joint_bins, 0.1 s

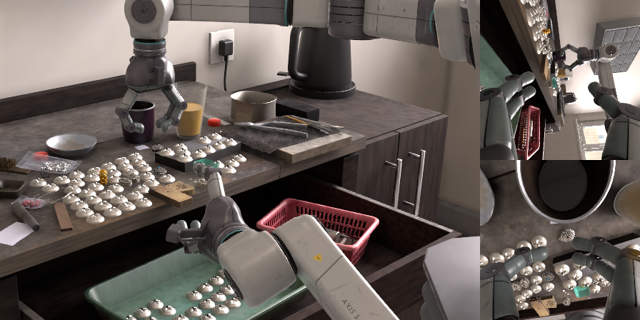R joints 91 66 -75 58 -96 89 -41, 635 -575 45, 0 0 -100, -84 -55 0, 30, tips 0 -24 130, 12 23 131, -12 23 131. L joints 25 3 -55 104 37 -20 145, 526 -247 48, 40 -92 -1, -16 -8 98, 77, tips 0 50 146, 12 -44 147, -12 -44 147. Torso joints 153. Camera 441 863 540, 2 -93 -36, -100 -3 2

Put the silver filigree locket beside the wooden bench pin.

127 128 128 127 128 126 128 60 128 128 128 128 128 128 128 128 128 128 128 128 128 128 128 128 140 128 127 128 128 129 128 128 129 128 128
